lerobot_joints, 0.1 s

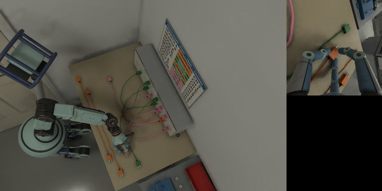R joints 3 -1 110 -57 44 156, 508 -171 20, 36 -61 -71, -58 -74 35, 26, tips 0 -19 146, 18 10 147, -18 13 147. Torso joints 5. Base. Camera 496 -347 1478, 9 35 -93, 100 -4 8
{"j1.pos": 2.9, "j2.pos": -0.9, "j3.pos": 110.4, "j4.pos": -56.6, "j5.pos": 44.2, "j6.pos": 155.8, "grip.pos": 18, "thumb_x.pos": 0.0, "thumb_y.pos": -19.3, "thumb_z.pos": 146.2, "index_x.pos": 18.0, "index_y.pos": 10.4, "index_z.pos": 146.7, "middle_x.pos": -18.2, "middle_y.pos": 13.0, "middle_z.pos": 147.3, "t1.pos": 5.2, "forward.pos": 0.0, "left.pos": 0.0, "turn_left.pos": 0.0}

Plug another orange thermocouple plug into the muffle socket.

{"j1.pos": 2.9, "j2.pos": -1.0, "j3.pos": 110.1, "j4.pos": -56.1, "j5.pos": 44.8, "j6.pos": 154.9, "grip.pos": 14, "thumb_x.pos": 0.0, "thumb_y.pos": -19.1, "thumb_z.pos": 145.6, "index_x.pos": 12.7, "index_y.pos": 7.4, "index_z.pos": 145.0, "middle_x.pos": -15.4, "middle_y.pos": 8.2, "middle_z.pos": 144.8, "t1.pos": 5.2, "forward.pos": 0.0, "left.pos": 0.0, "turn_left.pos": 0.0}
